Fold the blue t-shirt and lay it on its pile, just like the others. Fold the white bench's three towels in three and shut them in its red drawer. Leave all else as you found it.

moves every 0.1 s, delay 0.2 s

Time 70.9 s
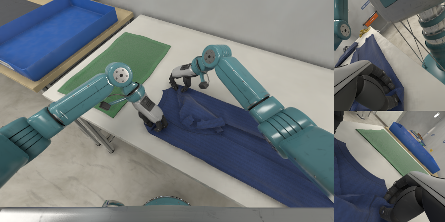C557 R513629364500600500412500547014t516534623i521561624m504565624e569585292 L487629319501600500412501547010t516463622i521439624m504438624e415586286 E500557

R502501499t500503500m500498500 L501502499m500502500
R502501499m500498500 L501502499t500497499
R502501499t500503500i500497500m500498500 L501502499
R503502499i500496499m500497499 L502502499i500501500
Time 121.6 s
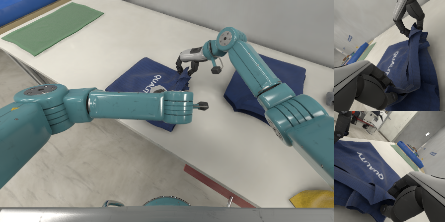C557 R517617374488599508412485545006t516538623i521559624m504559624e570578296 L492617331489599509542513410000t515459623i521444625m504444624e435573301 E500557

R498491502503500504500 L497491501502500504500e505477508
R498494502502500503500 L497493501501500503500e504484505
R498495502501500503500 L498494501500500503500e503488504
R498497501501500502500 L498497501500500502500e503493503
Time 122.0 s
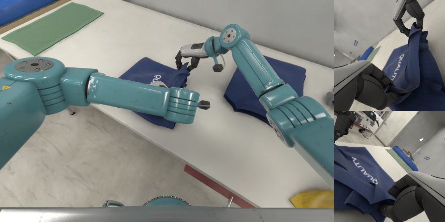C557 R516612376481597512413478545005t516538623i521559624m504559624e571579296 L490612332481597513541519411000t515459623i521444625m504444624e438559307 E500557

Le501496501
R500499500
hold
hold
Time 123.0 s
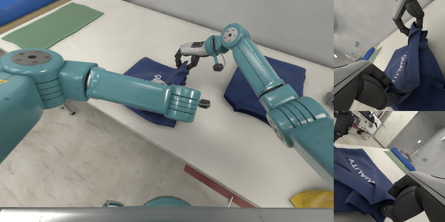C557 R515611376480597513414476544005t516538622i521559624m504559624e571579296 L490611332480597513541520411000t515458623i521444625m504444624e438557307 E500557

R503506498499500498500 L502506498500503496500e496494502
R504508498498500497500 L503508497500504496500
R504509498497500497500 L503509497499505495500
R504511497497500497500 L504512495499506495500
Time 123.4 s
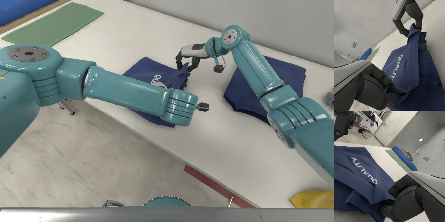C557 R516613375482598511413479545005t516538623i521559624m504559624e572579295 L491613331484598513538519409000t515458623i521444625m504444624e438555308 E500557

R504513497497500497500 L504513495499506494500
R504514497498500497500 L504513495499507495500
R504514498498500496500 L504513495500507496500
R503514498498500497500 L504513494500507498500
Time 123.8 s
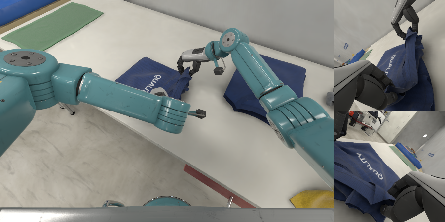C557 R519619374487599507412485546005t516538623i521559624m504559624e572579295 L493619329494599513530514406000t515458623i521444625m504444624e433558307 E500557

R502512499499500498500 L504511495500507499500
R502511499499500498500 L504509496500507500500
R501509499499500498500 L503507497500505500500
R501507499499500498500 L502505497500504500500
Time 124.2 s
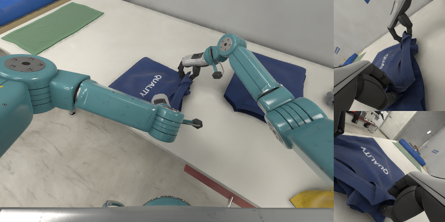C557 R520624373490599505412489546005t516538623i521559624m504559624e571580295 L495623327497599514522514403000t516458623i521444625m504445624e432559306 E500557

R501506500 L501504498500503500500
L501503499
R500502500
hold
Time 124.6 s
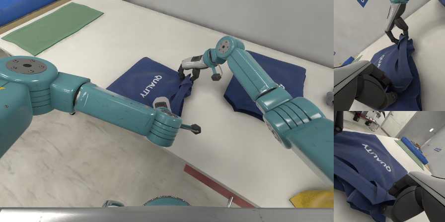C557 R520626373492600504412491546006t516538623i521558624m504558624e570580296 L496626326498599514516514402000t516458623i521444625m504444624e432560306 E500557

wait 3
L500500499t501490496
L500500498500501500500t500497499i499504498m501500500
L500499497500502500500t500507501i500496500m500495501
L501498497500503500500t500508501
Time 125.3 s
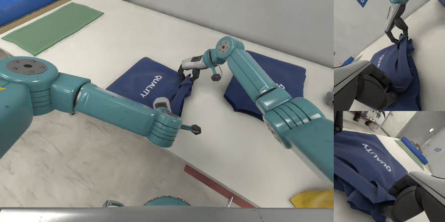C557 R520627373492600504412491546006t516538623i521558624m504558624e570580296 L496626326498599514516514402000t515459623i521444625m504444624e432560306 E500557

L501498496500504500500t500514502i500490501m500490501
L501498494500504500500t500506501i500496501m500497501
L501498494500504500500t500508500i500493500m500494500
L501498495500504500500t500502500i500499500m500499500
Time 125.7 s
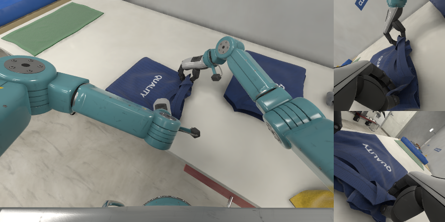C557 R520627373492600504412491546006t516538623i521558624m504558624e570580296 L496625324498599514511514402019t515470625i521436626m504436625e431560306 E500557

L501498495500503500500t500507500i500494500m500493500
L501498496500503500500t500502500i500498500m500498500
L501499497t500507500i500493500m500493500
L500499498499502500500t500510500i500490500m500490500
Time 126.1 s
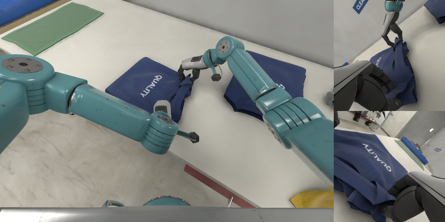C557 R520627373492600504412491546006t516538623i521558624m504558624e570580296 L497624322499599514506514401027t515474624i521432626m504432625e430559306 E500557

Lt500515500i500485500m500485500
L500500500500500500500t500512500
hold
hold
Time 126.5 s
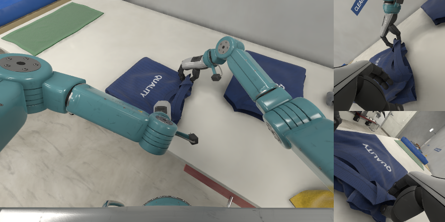C557 R520627373492600504412491546006t516538623i521558624m504558624e570580296 L497624321499599514504514401055t515488624i521418626m504418625e430559306 E500557

Lm500499500
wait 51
L500500501500501500500
L499500502
L498500502499502500500
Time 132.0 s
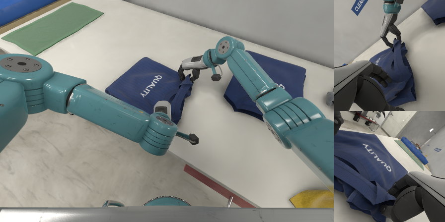C557 R520627373492600504412491546006t516538623i521558624m504558624e570580296 L497624321499599514504514401060t515491624i521416625m504416625e430559306 E500557

L498500502499503500500
L498500503499504500500
L498501503499505500500t500499500m500501500
L498501503499505500500
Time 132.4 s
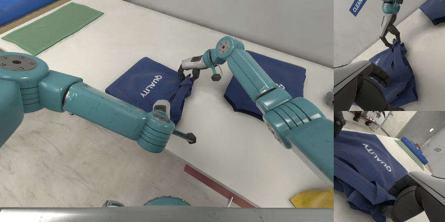C557 R520627373492600504412491546006t516538623i521558624m504558624e570580296 L496624322500599513501513401060t515491624i521416625m504416625e428558306 E500557

L498501503499505500500t500498500i500501500
L499502503499506500500t500499500
L499503502499506500500
L499504501499505500500
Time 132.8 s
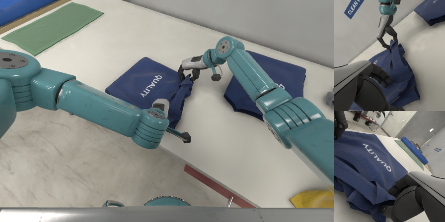C557 R520627373492600504412491546006t516538623i521558624m504558624e570580296 L495624323501599512493512401059t515490624i521416625m504416625e425557306 E500557

L499505501499503500500
L500507501
L500508500
L500508500
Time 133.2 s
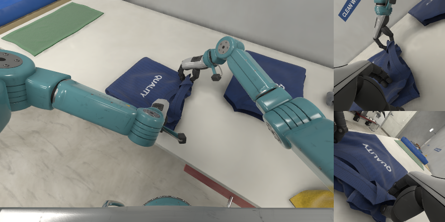C557 R520627373492600504412491546006t516538623i521558624m504558624e570580296 L495626324501599510487510401058t515490624i521417625m504416625e423557305 E500557

L500506500
L500504500
hold
hold
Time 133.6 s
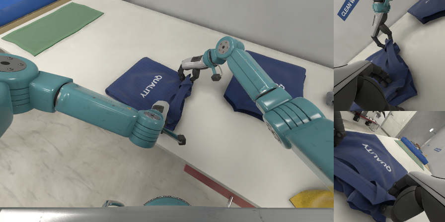C557 R520627373492600504412491546006t516538623i521558624m504558624e570580296 L495628324501599510487510401058t515490624i521416625m504417625e423558305 E500557

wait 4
Li500499500
hold
Lm501500500
hold
Lt501500500
hold
hold
hold
Li499500500m500500501
Lt500498500i500501500
L500503500t500493500i500504500m500502500
L500503501500500500500t501488499i500508499m500504499
L500503502t501488499
L500503502501500500500t501487498i500510499m500506499
L500502502t500488498i500510499m500507500
L500502501t500490498i500510499m500507500
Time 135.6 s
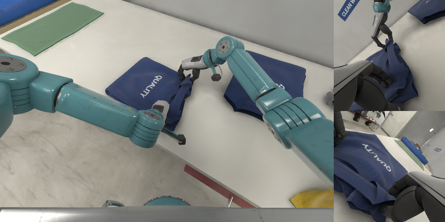C557 R520627373492600504412491546006t516538623i521558624m504558624e570580296 L495629324501599511487511401045t516480624i521421625m504420624e423558305 E500557

L500502501500500500500t500492499i500509499m500506500
L500502501501500500500t500494499i500508499m500506500
L500503502t500495499i500507499m500506499
L500503502501500500500t500495499i500507499m500506499
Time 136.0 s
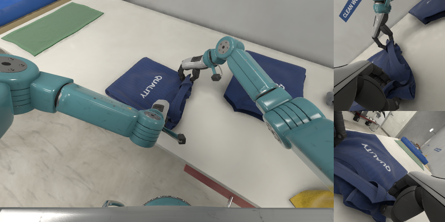C557 R520627373492600504412491546006t516538623i521558624m504558624e570580296 L495628326501599513487513402026t516469622i521430624m504426624e423558305 E500557

L500502501t501495499e502499501
L500502501501500500500t501495499i499506499m500505500e502498501
L501502501501500499500t501495499
L501502501502500499500t501495499i500505499m500504500
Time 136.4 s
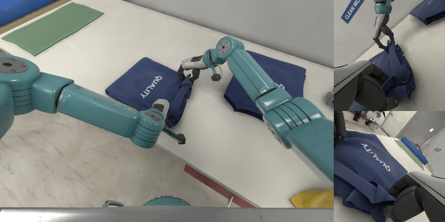C557 R520627373492600504412491546006t516538623i521558624m504558624e570580296 L495628327502599515487515402017t516465622i521435624m504431624e423558305 E500557

L500503501502500500500t501494499i500505499m500504500
L500503501502500500500i500505499m500504500
L500502501503500500500t501494498i500505499
L500503501504500499500t501493498i500506499m500504500
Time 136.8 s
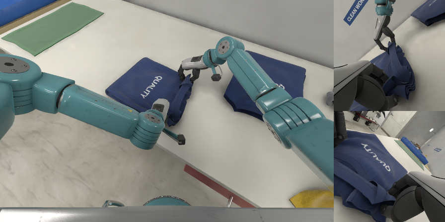C557 R520627373492600504412491546006t516538623i521558624m504558624e570580296 L496629328502598518487518403012t516463622i521438623m504435624e424559305 E500557

L501503502504500499500
L500503502504500499500
L500503501505500500500t501492498i500505499m500503500
L500503501507500500500i499506499
